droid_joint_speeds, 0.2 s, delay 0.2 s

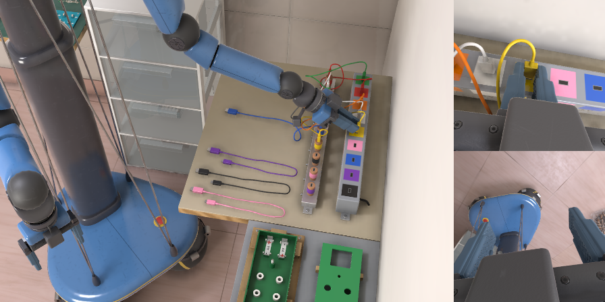R joints 7 4 112 0 -115 -7, 439 -263 222, 1 0 -100, 0 -100 0, 94. L joints 40 11 59 1 -13 -2, 520 585 88, 64 54 -55, 64 -77 0, 15. Torso joints 818. Base. Camera 1222 -356 1387, -51 37 -78, 62 79 -3

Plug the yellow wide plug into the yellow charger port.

[0.01, -0.01, 0.01, 0.00, 0.00, -0.01, 0.00, 0.00, -0.02, 0.05, 0.00, -0.03, 0.00, 1.00, -0.001, 0.000, 0.000, 0.00]
